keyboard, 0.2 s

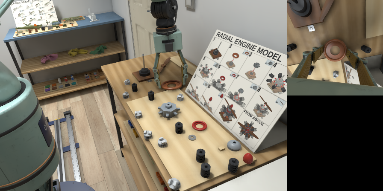R 88 526 936, 6 100 -8, 100 -6 3, 103. Camera 1353, -5 53 84, 100 9 0

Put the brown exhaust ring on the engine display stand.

> a4 r30 w5 x1
